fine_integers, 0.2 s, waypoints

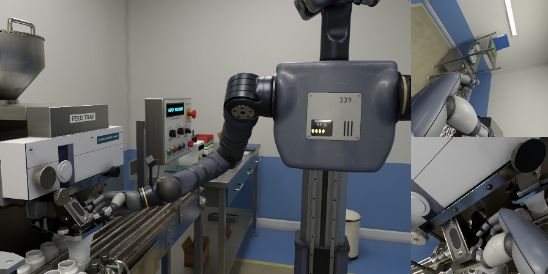R 262 -589 1066, 91 -30 -27, -32 -95 -2, 9, tips 15 30 124, 16 65 124, 7 43 73, -10 40 65, -21 39 59. L 358 -30 1601, 29 -95 13, -88 -21 42, 96, tips 15 12 123, 21 -106 124, 4 -106 125, -13 -107 122, -28 -104 102. Camera 1021 -69 1380, -96 -27 -12, -27 96 0
26195,-58947,106587,23365,-4035,17726,866,1505,3045,12371,1579,6481,12434,655,4341,7294,-990,4033,6487,-2149,3908,5878,35783,-3020,160119,14173,-6336,11607,9600,1502,1195,12310,2112,-10563,12425,397,-10617,12531,-1256,-10692,12153,-2816,-10436,10223

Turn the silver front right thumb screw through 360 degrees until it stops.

26323,-59380,106584,25077,-168,19034,0,1679,5009,11712,1760,4803,11874,655,4341,6994,-990,4033,6187,-2042,3906,5624,35814,-3105,160122,14181,-6333,11608,9600,1501,1195,12310,2112,-10563,12425,397,-10616,12531,-1257,-10691,12153,-2816,-10436,10223
